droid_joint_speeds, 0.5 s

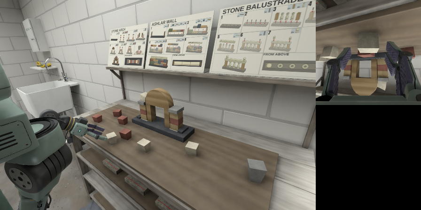R joints -115 32 49 143 -86 -106 15, 508 213 79, 72 -25 -65, 33 94 0, 72. Torso joints 600. Base. Camera 186 -469 498, 70 61 -37, 64 -77 -7

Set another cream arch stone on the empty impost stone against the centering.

[-0.07, -0.05, 0.32, -0.02, 0.24, 0.15, 0.05, 0.51, 0.000, 0.000, 0.000, 0.000]
